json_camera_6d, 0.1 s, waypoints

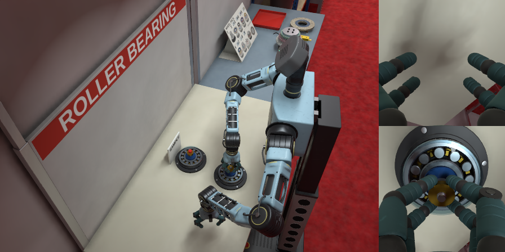R 215 218 1744, 5 69 73, 100 -7 -1, 9, tips 19 -13 130, 19 13 131, -19 14 131, -19 -14 131. L 90 439 1533, 5 69 72, 99 -12 5, 59, tips 19 38 120, 19 -38 120, -19 -38 120, -19 38 120. Base. Camera 1499, -5 -69 -72
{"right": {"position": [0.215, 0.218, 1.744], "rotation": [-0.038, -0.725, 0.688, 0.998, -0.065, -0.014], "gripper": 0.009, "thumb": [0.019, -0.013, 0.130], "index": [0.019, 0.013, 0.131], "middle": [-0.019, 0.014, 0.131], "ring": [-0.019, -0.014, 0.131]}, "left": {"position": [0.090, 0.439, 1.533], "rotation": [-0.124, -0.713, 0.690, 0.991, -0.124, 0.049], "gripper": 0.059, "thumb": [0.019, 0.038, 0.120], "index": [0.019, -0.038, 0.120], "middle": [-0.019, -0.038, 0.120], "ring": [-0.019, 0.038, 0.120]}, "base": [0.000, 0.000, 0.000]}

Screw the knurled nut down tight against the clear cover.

{"right": {"position": [0.216, 0.218, 1.746], "rotation": [0.803, -0.463, 0.374, 0.593, 0.563, -0.576], "gripper": 0.000, "thumb": [0.019, 0.001, 0.124], "index": [0.019, -0.008, 0.120], "middle": [-0.019, -0.007, 0.120], "ring": [-0.019, 0.007, 0.120]}, "left": {"position": [0.091, 0.439, 1.533], "rotation": [-0.126, -0.713, 0.690, 0.991, -0.126, 0.051], "gripper": 0.060, "thumb": [0.019, 0.038, 0.120], "index": [0.019, -0.038, 0.120], "middle": [-0.019, -0.037, 0.120], "ring": [-0.019, 0.038, 0.120]}, "base": [-0.001, 0.000, 0.000]}
